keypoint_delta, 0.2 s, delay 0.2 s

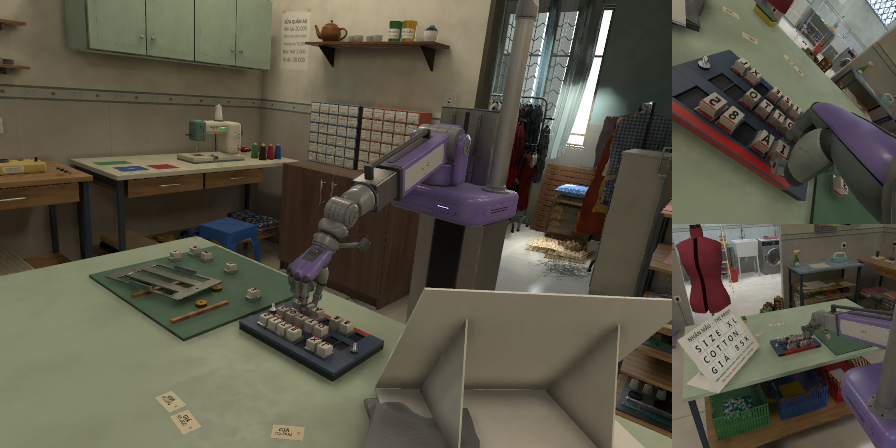R -25 474 979, 0 100 0, -63 0 -77, 3, tips 16 31 121, 16 65 123, 7 33 75, -8 29 69, -17 31 61. Base. Camera 518, 2 27 96, 100 -8 0

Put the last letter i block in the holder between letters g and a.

R500504500497500497503500504t500505499i500495499m500500501r500500499l501500501 B500500500
